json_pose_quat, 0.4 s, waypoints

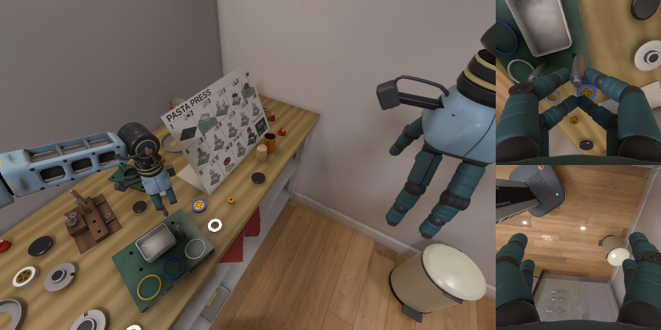R 302 -241 429, 0 0 -100, 88 -48 0, 112, tips 19 -66 131, 19 66 131, -19 66 131, -19 -66 131. L 495 208 132, -2 1 -100, 91 41 -2, 11, tips 19 13 130, 19 -14 131, -19 -6 128, -19 5 128. Base. Head -4 48. Camera 133 -6 667, 67 -4 -74, -6 -100 0
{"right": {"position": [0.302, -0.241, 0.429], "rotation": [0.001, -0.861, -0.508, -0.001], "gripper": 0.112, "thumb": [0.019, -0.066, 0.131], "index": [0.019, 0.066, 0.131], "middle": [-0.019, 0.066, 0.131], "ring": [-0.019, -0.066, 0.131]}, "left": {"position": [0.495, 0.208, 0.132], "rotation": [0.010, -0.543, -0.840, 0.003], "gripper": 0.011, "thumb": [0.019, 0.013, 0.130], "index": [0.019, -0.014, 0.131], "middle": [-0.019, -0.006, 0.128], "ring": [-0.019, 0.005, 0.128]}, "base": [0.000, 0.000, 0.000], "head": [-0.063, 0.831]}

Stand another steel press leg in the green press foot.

{"left": {"position": [0.493, 0.190, 0.115], "rotation": [0.010, -0.534, -0.845, 0.008], "gripper": 0.000, "thumb": [0.019, -0.001, 0.124], "index": [0.019, 0.007, 0.121], "middle": [-0.019, 0.006, 0.121], "ring": [-0.019, -0.007, 0.122]}}
